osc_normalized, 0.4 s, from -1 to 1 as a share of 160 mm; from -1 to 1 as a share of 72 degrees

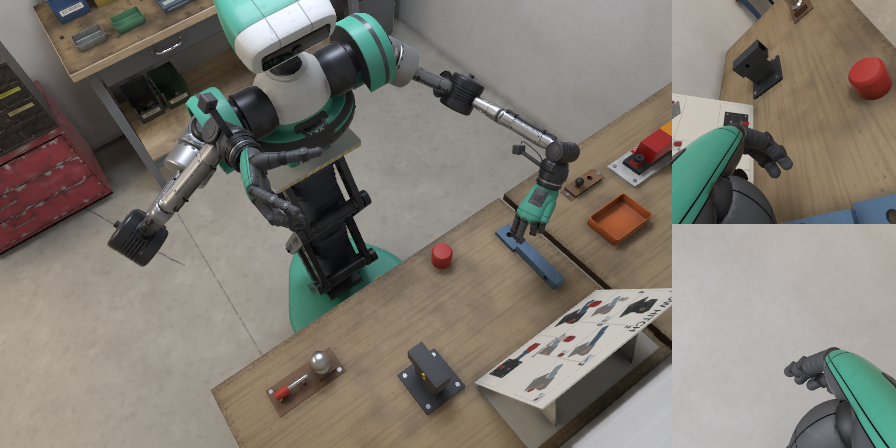R 445 -178 1556, 73 67 14, 68 -74 -4, 96, tips 15 -12 123, 21 106 124, 4 106 125, -13 107 122, -28 104 102. L 509 345 1005, 11 4 -99, -26 96 1, 52, tips 15 -13 124, 24 -80 125, 6 -80 125, -10 -40 66, -21 -39 60. Base. Camera 922 -332 2166, -52 21 -83, 53 84 -13

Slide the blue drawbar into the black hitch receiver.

[0.000, 0.000, 0.000, 0.000, 0.000, 0.000, -1.00, 0.000, 0.000, 0.000, 0.000, 0.000, 0.000, 0.000, 0.000, 0.000, 0.000, 0.000, 0.000, 0.000, 0.000, 0.000, 0.035, 0.122, -0.432, 0.019, -0.184, -0.208, -0.09, 0.000, 0.000, 0.000, 0.000, 0.000, 0.000, 0.000, 0.000, 0.000, 0.000, 0.000, 0.000, 0.000, 0.000, 0.000, 0.000, 0.000, 0.000]
